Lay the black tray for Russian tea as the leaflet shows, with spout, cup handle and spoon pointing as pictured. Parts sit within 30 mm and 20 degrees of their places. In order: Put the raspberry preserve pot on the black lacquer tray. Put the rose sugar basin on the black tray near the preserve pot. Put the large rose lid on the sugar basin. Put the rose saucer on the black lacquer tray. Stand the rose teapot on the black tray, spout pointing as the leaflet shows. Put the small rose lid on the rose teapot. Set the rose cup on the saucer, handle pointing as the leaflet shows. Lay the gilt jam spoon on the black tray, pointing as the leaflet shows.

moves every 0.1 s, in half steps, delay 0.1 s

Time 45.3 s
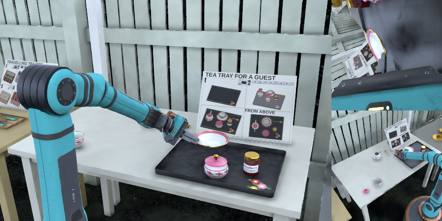C522 R536673580582556512444583492003

R581560465
R548560479
R524550489
R508532493
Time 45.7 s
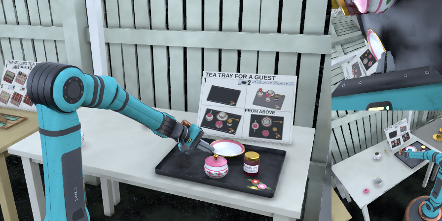C522 R546681576582556512445583492003

R501516498500500500510
R499504498500500500509
R499496498
hold
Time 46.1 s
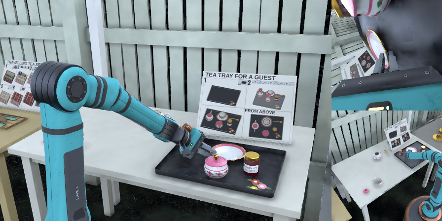C522 R546684575582556512445583492012

hold
hold
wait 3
R480484496
R461468495498498501508
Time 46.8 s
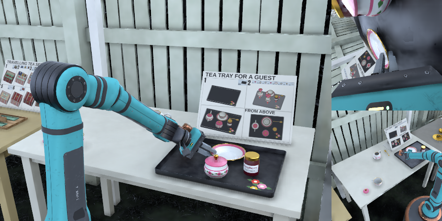C522 R547684575582556512445583492012

R451436498488492508500
R452412508473482514513
R449402538459470523500
R440408572450460527511
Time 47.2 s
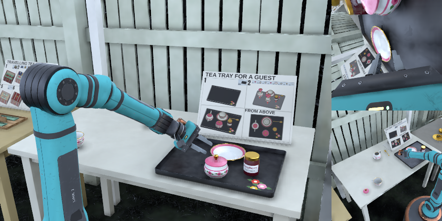C522 R539673576578561511442578479030

R428430603447454532500
R421452621445450533511
R416474631448446534500
R413490634452444535510
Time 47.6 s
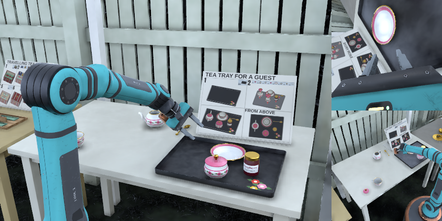C522 R528664593565576509440558445052

R411498635454442535500
R411502635458440535511
R411504635460438535500
R413504636463436536510
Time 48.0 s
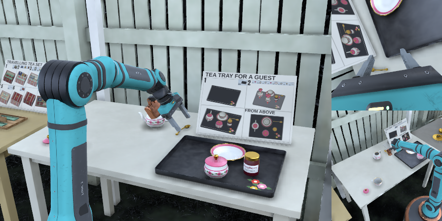C522 R515664613547588507453532417073

R413504636467436537500
R413502636472434538511
R413502634475434537500
R410502633478432538510
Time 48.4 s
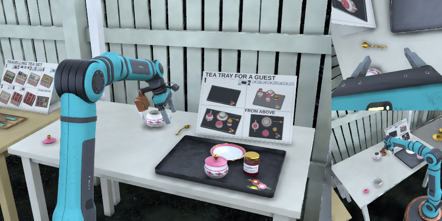C522 R502664634528596504481510402094

R410502633482432537500
R415502630484432538506
R427502613489442533500
R443500590493454527500
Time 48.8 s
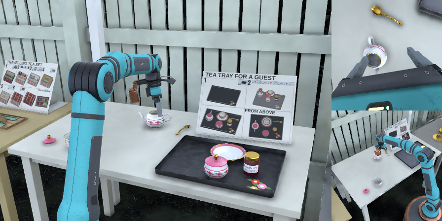C522 R490665652510599502511500401110

R463500557497470518500
hold
hold
hold
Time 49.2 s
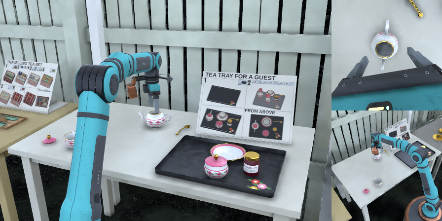C522 R484665661500600500528500404110

hold
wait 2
R505520503500502500500
R508546506
R511578507
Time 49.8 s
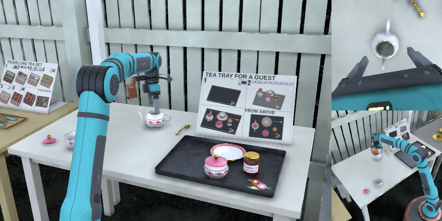C522 R484666662500600500528500404110

R506592505
R502582499
R499564498
R499538498
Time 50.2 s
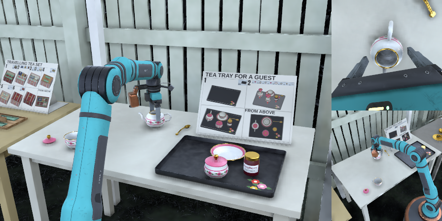C522 R485678663500600500527500404110

hold
hold
R499498498500500500477
hold
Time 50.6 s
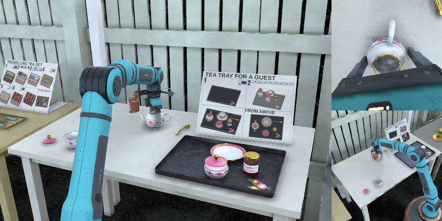C522 R485683663500600500527500404109

hold
hold
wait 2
R502472491500512500504
R507446481500524500500
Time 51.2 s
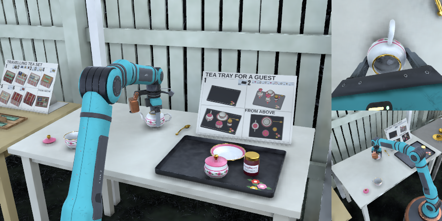C522 R485683663500600500527500404094

R521426446500548500500
R535420408500568500500
R550438374500584500500
R559454353500592500500
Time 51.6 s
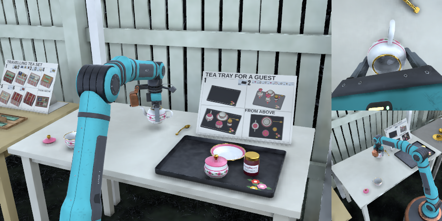C522 R488674655500600500503500400094

R561474346500594500500
R563486341500594500500
R563492339500594500500
R563494339500596500500
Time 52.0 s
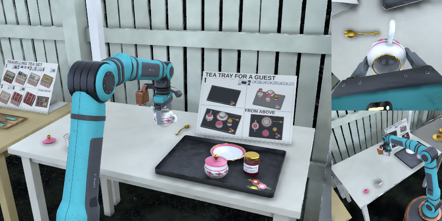C522 R499670629500600500449500414094

R563494339499596498500
R563496339499596498500
R563498339499596498500
R563500339500594500500
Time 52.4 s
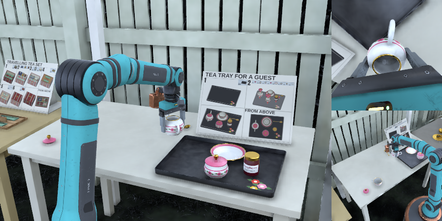C522 R507670608500600500417500445094

R563504339500594500500
R561514346498592501500
R548538379498574499500
R532560418498552499500
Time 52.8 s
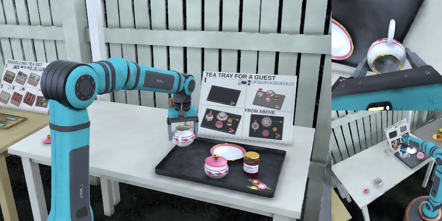C522 R518672582499600501400499496094

R517566458
R507554481
R502532493
R499516496500502500516
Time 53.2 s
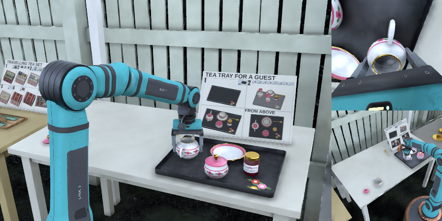C522 R520682577500600500400500508094

hold
hold
hold
hold
hold
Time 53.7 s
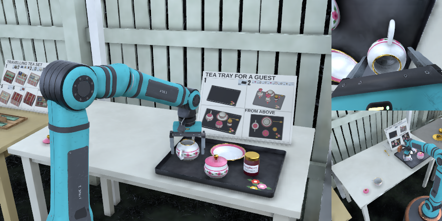C522 R520682577500600500400500509110

R499470498
R499438498
R499398498
R492374500500500500496
R462380511500498500500
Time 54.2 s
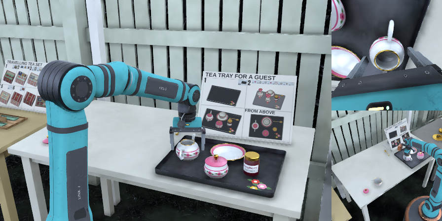C522 R520676577500600500400500509110

R423404523500496500495
R387438534
R364462541500494500495
R355482545500494500500
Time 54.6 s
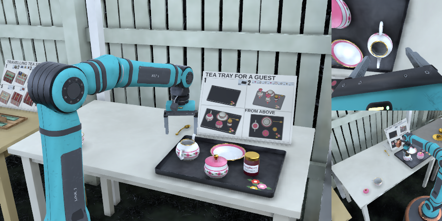C522 R509659580500600500400500507096

R349490547500494500495
R347496548501494502500
R347498546501494502496
R347498546501494502500
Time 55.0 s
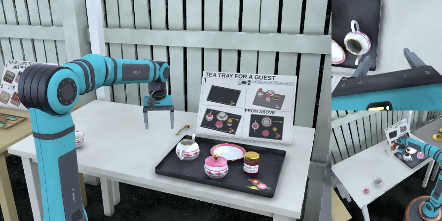C522 R487658588501600500400501504087

R347498546501494502495
R347498546501494502500
R345500546501494502495
R345500546501494502500
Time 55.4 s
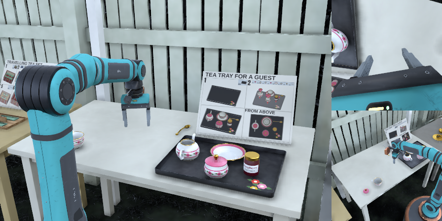C522 R464658595501600500400501501077

R345500546501494502495
R347500546501494502500
R347500546501494502496
R347500548
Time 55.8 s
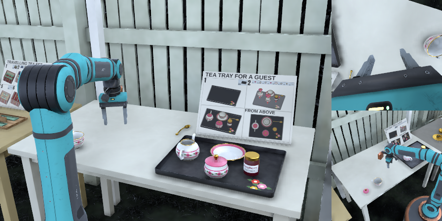C522 R440658602501600499400501497068

R347498548501494502495
R347498548
R347498546502494501495
R345500546501494502500
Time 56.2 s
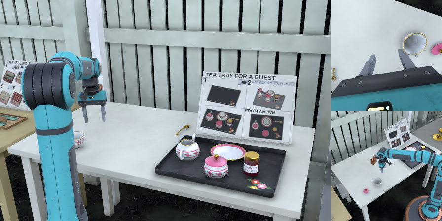C522 R418657610501600499400501495058

R345500546501494502496
R345502548501494502500
R347504548501494502495
R349514547501494502500
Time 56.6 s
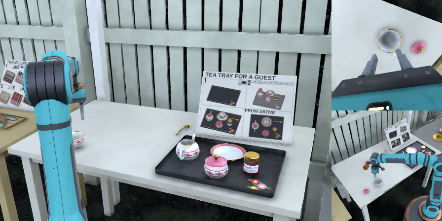C522 R397658616501600500400501492054

R350528544501494502500
R362554541501494502500
R379576536501494502500
R414586526
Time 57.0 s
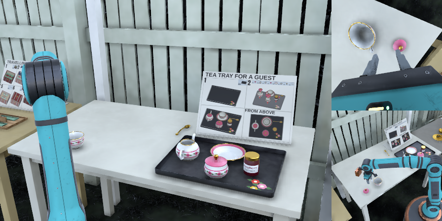C522 R372662624501600500401500488049

R446582516
R473560506501498502500
hold
hold
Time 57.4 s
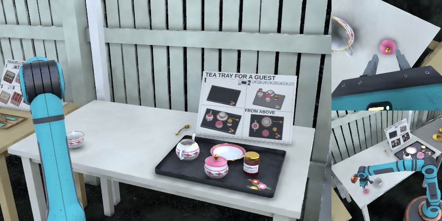C522 R364674627500600500401500486049

hold
hold
hold
hold
R501516498
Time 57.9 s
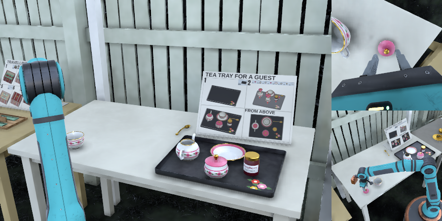C522 R363675627500600500401500486049

R501534498
R499544498
R499542498
R499526498
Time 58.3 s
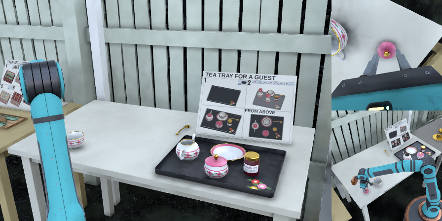C522 R363680627500600500401500486049

hold
hold
R499500498502500499460
R499498498
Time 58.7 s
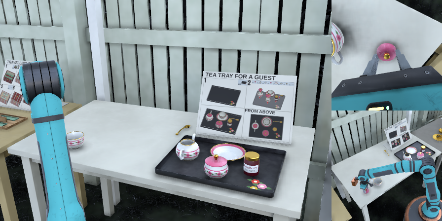C522 R363683627500600500401500486036

hold
hold
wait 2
R501470496500500500504
R505440494
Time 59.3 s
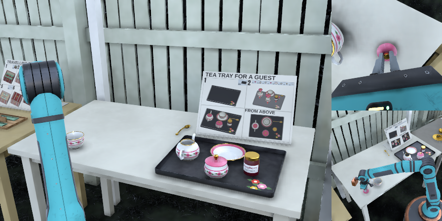C522 R363683627500600500401500486015

R520402490
R541382484
R570382477
R597398467
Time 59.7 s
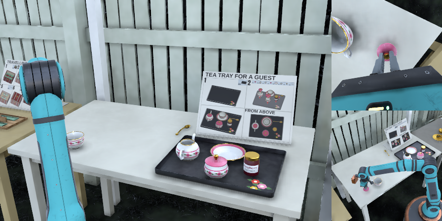C522 R366672627500600500401500486015

R620422460
R634446454
R644468451
R647484448
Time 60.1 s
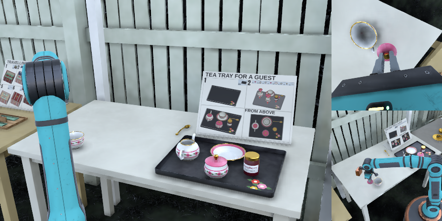C522 R384658621499600500401499486015

R649492447
R649498447
R650498449
R650498449
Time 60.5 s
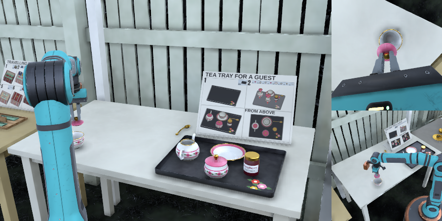C522 R407657613499600500401499486015

R650498449
R650498449
R651498447
R650498449
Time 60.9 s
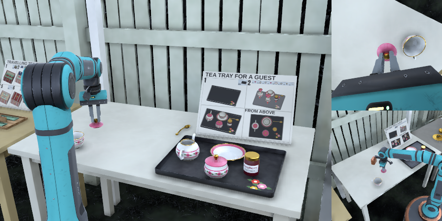C522 R430657606499600501401499486015

R651498447
R650498449
R652498449
R652498449
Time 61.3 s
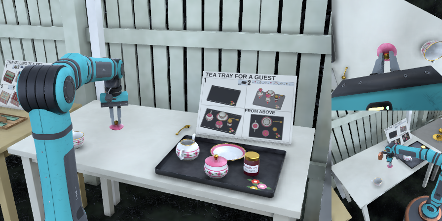C522 R450657599499600501401499486015

R652498449
R652498449
R650498449
R652498449
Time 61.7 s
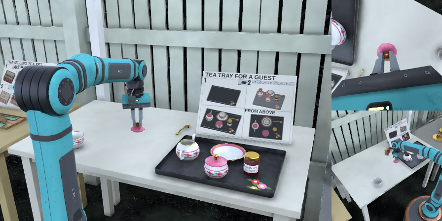C522 R475657591499600501401499486015

R652500449
R652500449
R650500449
R646498450
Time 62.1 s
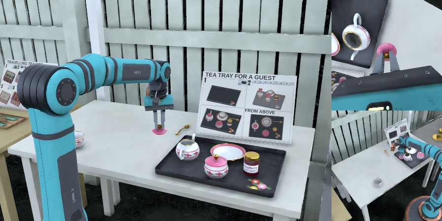C522 R495657584499600501401499486015

R627498456
R602498463
R566498476
hold
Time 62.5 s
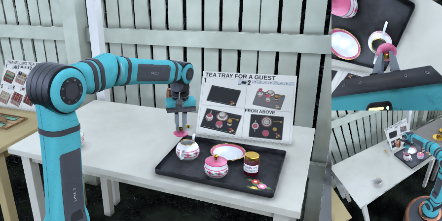C522 R517657577499600501401499486015

hold
hold
hold
hold
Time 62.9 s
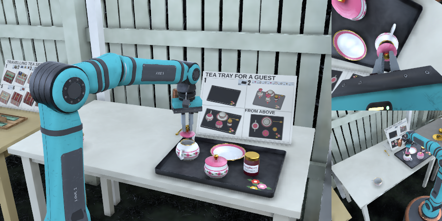C522 R520657576500600500401500486015

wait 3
R498498499
hold
hold
R498512501
R498528501
R498540501
R499540498
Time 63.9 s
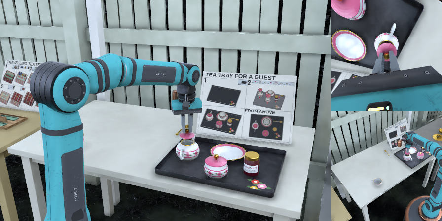C522 R520661577500600500401500486015

R499534498
R499528498
hold
R499508498500500500521
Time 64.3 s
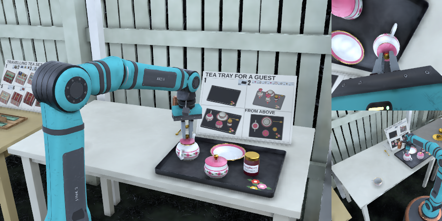C522 R520666577500600500401500486015

hold
hold
hold
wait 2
R492474500
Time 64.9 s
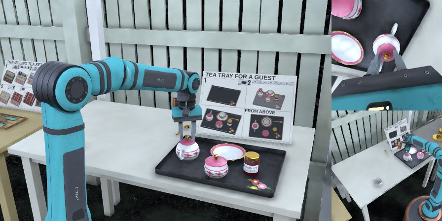C522 R520666577500600500401500486036

R480450504500500500509
R448432513
R413430524500498500507
R382446531
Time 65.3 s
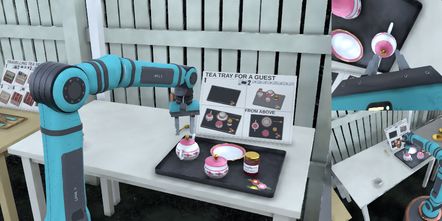C522 R514658578500600500401500486052

R363462537500498500507
R355478537
R351488538500498500507
R349494539
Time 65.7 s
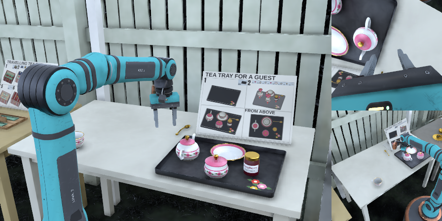C522 R496654583500600500401500485067

R349496539501498502507
R349498539
R349500539501498502507
R349500539
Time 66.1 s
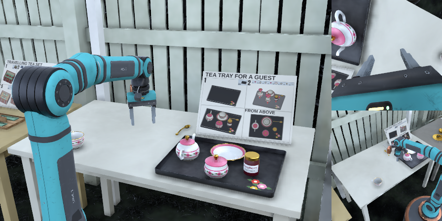C522 R470654590501600500401501484080

R349498539501498502507
R349498539
R349498539501498502507
R349500539
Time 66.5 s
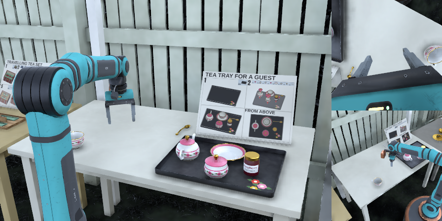C522 R448653597501600500401501483094

R349500539501498502507
R349500539
R349502539501500502507
R349510539501500502500
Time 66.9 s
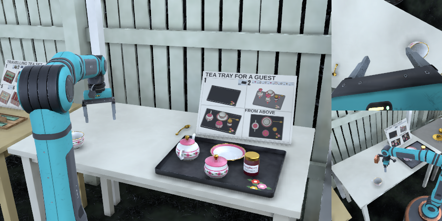C522 R428654602501600500402501482109

R353524538
R363546537501498502500
R380568532
R411580522
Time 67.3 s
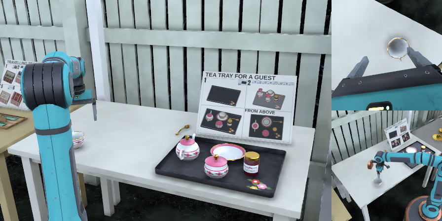C522 R404659609501600500402500482108

R443578513
R472556504
R488530502
hold
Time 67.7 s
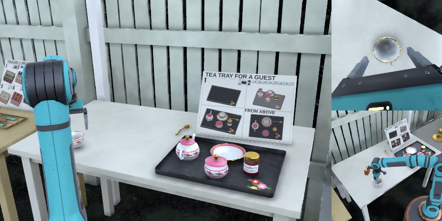C522 R397669611500600499402500482108

hold
hold
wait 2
R502512499502490499500
R502528501502484499500
